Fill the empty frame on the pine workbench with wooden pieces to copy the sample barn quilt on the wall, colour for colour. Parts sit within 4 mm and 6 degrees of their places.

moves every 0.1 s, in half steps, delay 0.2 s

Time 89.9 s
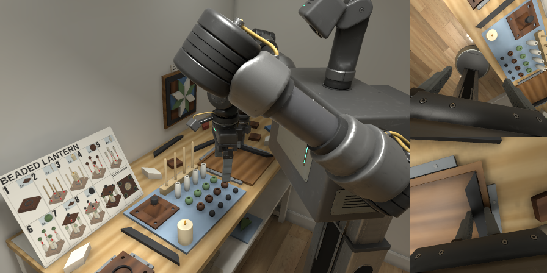C528 R552690584500600500554500584024e563559580 L515614420500600500488500599110e506524362

hold
hold
R500500500501500501515
hold
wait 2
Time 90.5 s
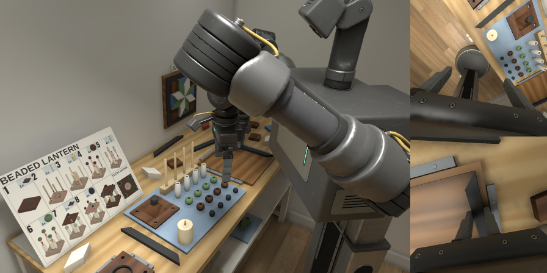C528 R552690584500600500555500584024e563559580 L515614420500600500488500599110e506524362

hold
hold
hold
hold
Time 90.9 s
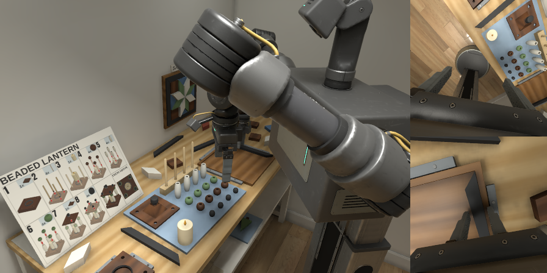C528 R552690584500600500555500584039e563559580 L515614420500600500488500599110e506524362

R499488499
R496468498
R478450491500504500500
R448444479500510500500
R419448466500514500500
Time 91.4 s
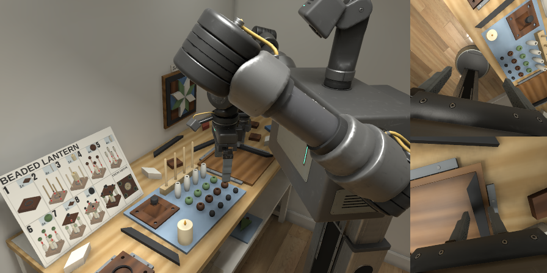C528 R550685584499600500556500583039e564554579 L515614420500600500488500599110e506524362

R398458458499516499500
R386466456499516499500
R384474454500518500500
R382480451500518500500
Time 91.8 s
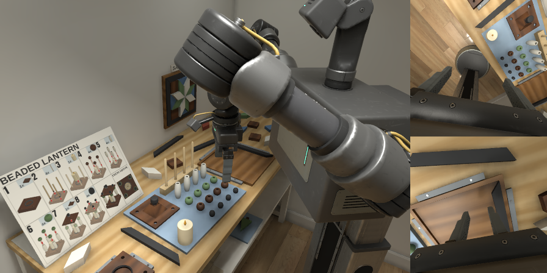C528 R531676576500600500564500577039e562552579 L515614420500600500488500599110e506524362

R383482450500516500500
R383484447500514500500
R386484447500512500500
R401486452500508500500
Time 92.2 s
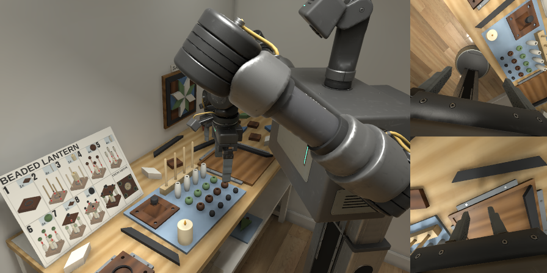C528 R506672566500600500573500569039e555568581 L515614420500600500488500599110e506524362

R431492463501504499500e444592484
R452496471e453548484
R460494474e458514487
R464494476500498500500e458500487
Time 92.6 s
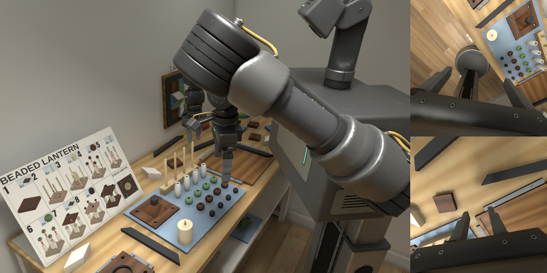C528 R490670558500600500576500566039e544587578 L515614420500600500488500599110e506524362

R460494474e457498485
R449494460500494500500e443494479
R437492444500486500500e426492470
R431486428500480500500e415490461
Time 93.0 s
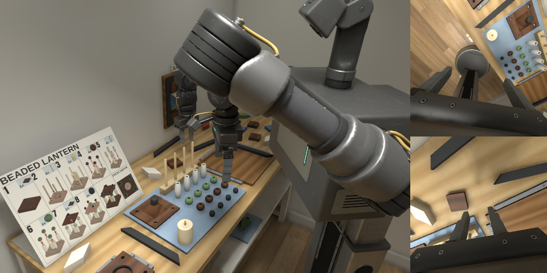C528 R482668552500600500574500567039e534587575 L515614420500600500488500599110e506524362

R430484412500478500500e410488452
R429486397501476501500e403478442
R435486388501474501500e405464435
R441488386500474500500e405456427
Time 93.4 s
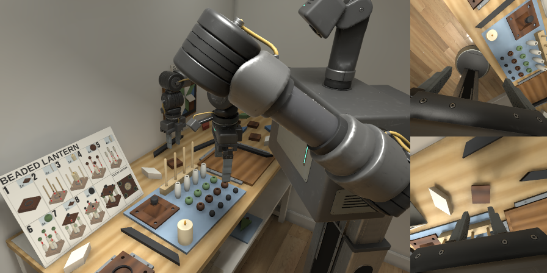C528 R467666534500600500563500578039e516584565 L515614420500600500488500599110e506524362

R448490385500476500500e411448421
R451492382500476500500e416446412
R454494382500476500500e423464405
R457498379500480500500e430468401
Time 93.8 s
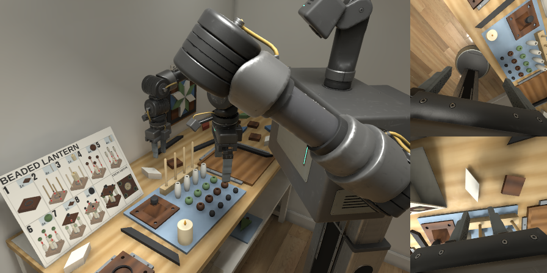C528 R455664510500600500548500588039e497574549 L515614420500600500488500599110e506524362

R463500377499484501500e439478398
R468500374499488501500
R478502376500494500500
R487506373500500500500
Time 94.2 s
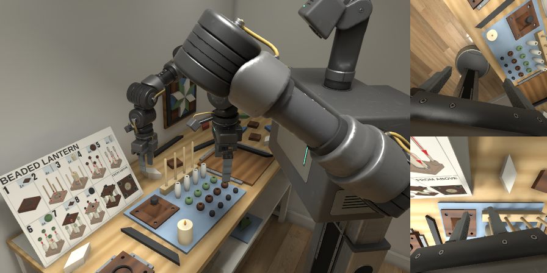C528 R447664485500600500537500593039e484570527 L515614420500600500488500599110e506524362

R497510372500508500500
R505516373499514501500
R512524375499518501500
R519536385500518500500e487532400
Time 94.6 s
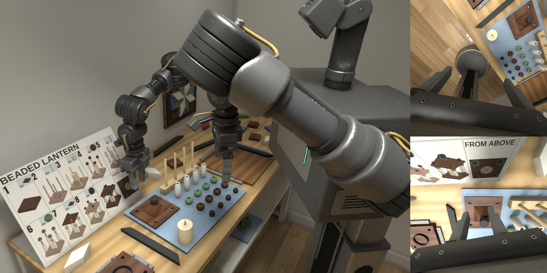C528 R446665462500600500539499592039e478572511 L515614420500600500488500599110e506524362

R523550398500516500500e493536406
R522558415500514500500
R520556436499510501500
R516544455499506501500
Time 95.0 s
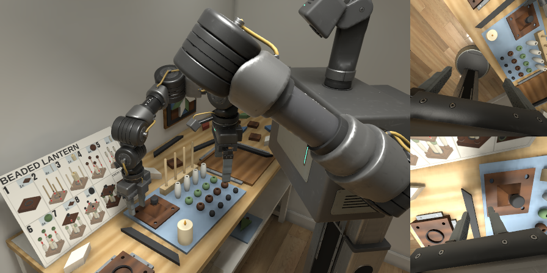C528 R450675437500600501551499586039e474581486 L515614420500600500488500599110e506524362

R511530474
R506516486
R503508494
hold
